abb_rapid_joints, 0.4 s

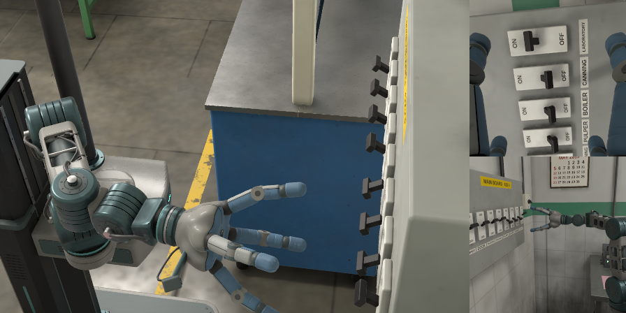R joints 85 -27 2 94 -49 -4 -135, 541 -439 1316, 99 -16 -1, 12 76 -64, 160, tips 0 -93 158, 94 0 157, 0 93 157, -94 0 157. Torso joints 538. Camera 633 -1086 2083, -17 73 -66, 98 19 -5
MoveAbsJ [85.1,-26.8,1.8,94.5,-49.1,-3.7,-134.6], vmax, fine, tool0;
g_MoveTo 160.4;
Set_thumb [0.0,-93.4,157.6];
Set_index [93.8,0.0,157.2];
Set_middle [0.0,93.2,157.3];
Set_ring [-93.8,0.0,157.2];
Set_torso [538.3];

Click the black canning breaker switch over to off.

Stop;
